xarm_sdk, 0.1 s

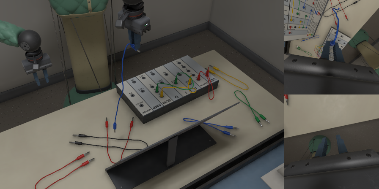R 682 -216 1032, 5 2 -100, 34 -94 0, 29. L 874 174 1302, -3 3 -100, -81 -59 0, 13. Camera 1775 8 1938, -70 15 -70, 21 98 0
right.set_servo_cartesian([682.2, -215.5, 1031.5, -180.0, -3.0, 19.7])
right.set_gripper_position(222)
left.set_servo_cartesian([874.1, 173.6, 1302.2, 179.9, 2.4, -54.2])
left.set_gripper_position(97)

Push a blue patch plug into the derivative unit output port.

right.set_servo_cartesian([682.2, -215.3, 1031.6, -180.0, -3.0, 19.8])
left.set_servo_cartesian([874.2, 173.5, 1302.2, 179.9, 2.4, -54.2])
left.set_gripper_position(0)
